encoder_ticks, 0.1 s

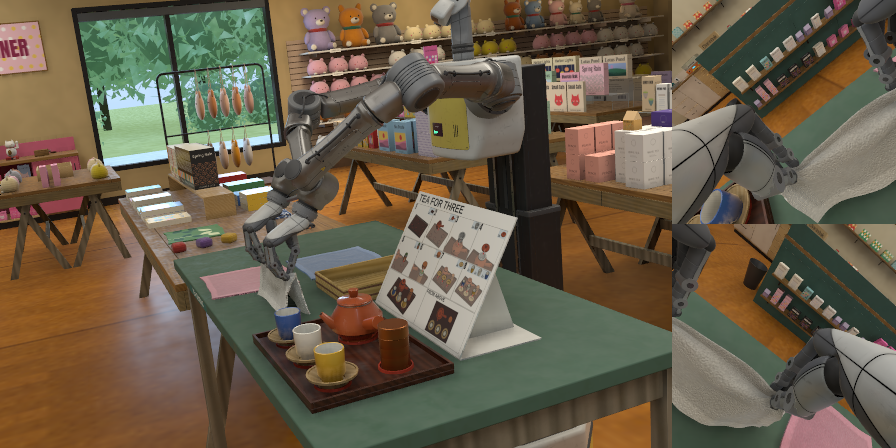R joints 87 22 -108 81 47 -52 101, 741 49 116, 1 0 -100, 100 6 1, 1, tips 16 38 136, 25 54 136, 9 56 136, -11 52 132. L joints 90 50 -116 75 -108 26 -119, 743 233 116, 0 0 -100, -100 8 0, 0, tips 17 -39 134, 26 -53 135, 3 -53 135, -11 -51 131. Torso joints 789. Base. Camera 1191 1855 593, -34 -92 -21, -92 37 -11
3041,2300,818,2975,2582,1457,3197,1,16,38,136,25,54,136,9,56,136,-11,52,132,3073,2615,728,2905,823,2345,691,0,17,-39,134,26,-53,135,3,-53,135,-11,-51,131,789,0,0,2048

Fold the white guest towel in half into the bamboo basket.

3067,2313,816,2999,2605,1452,3194,0,23,84,112,19,30,124,6,43,128,-11,52,132,3094,2631,729,2923,847,2358,672,0,22,-78,114,18,-30,124,6,-41,129,-11,-51,132,789,0,0,2048
